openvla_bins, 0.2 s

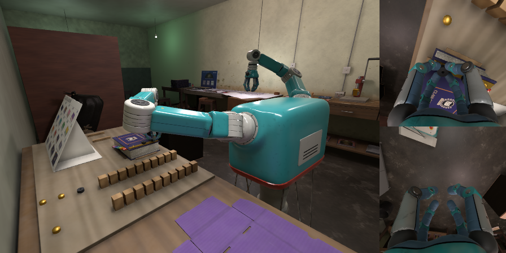R 406 -245 1210, 2 95 30, -15 -30 94, 28, tips 0 -21 123, 21 0 123, 0 21 124, -21 0 123. L -182 59 909, 2 95 31, 35 28 -89, 16, tips 0 15 122, 14 0 123, 0 -15 122, -15 0 123. Base. Camera 410, -1 -95 -30

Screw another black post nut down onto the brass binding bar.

128 128 128 128 128 128 57 128 128 128 128 128 128 128 128 128 128 128 128 128 128 128 128 129 128 34 128 137 131 141 128 135 128 115 134 115 128 134 128 128 128
